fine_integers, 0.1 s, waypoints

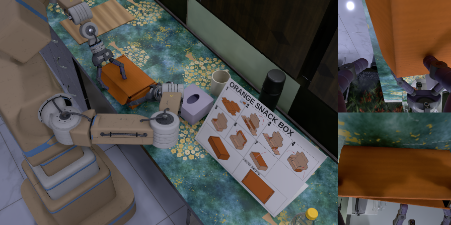R 413 -124 844, -5 74 -67, -100 -7 0, 126, tips 0 -77 143, 0 82 141. L 335 -27 892, 2 -59 -81, 100 5 -1, 75, tips 0 47 146, 0 -44 147. Base. Camera -103 -950 2006, 37 47 -80, 78 -62 0
41316,-12397,84367,-17888,16721,7974,12610,0,-7703,14306,0,8169,14128,33502,-2750,89180,18100,19053,-5941,7501,0,4723,14622,0,-4438,14669,0,0,0

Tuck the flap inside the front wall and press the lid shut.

41362,-12473,84344,-17940,16708,7988,12610,0,-6204,14906,0,5658,14973,33377,-2769,88158,18098,18997,-5861,7397,0,4578,14633,0,-4525,14669,16,-17,8
